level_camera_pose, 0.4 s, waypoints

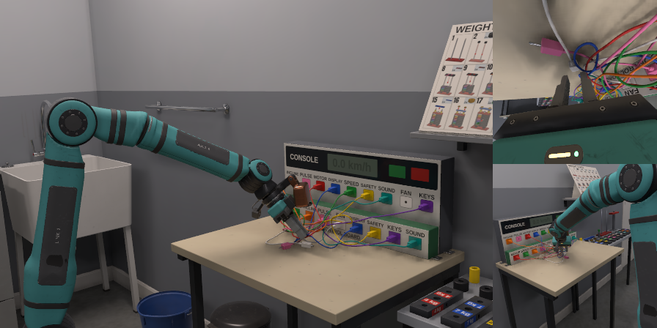R 147 486 1497, 61 77 -18, 28 0 96, 22. Camera 531, -1 18 98, 100 4 0
R537621624561577482528500596022

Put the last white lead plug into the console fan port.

R538626624556582486525500597022
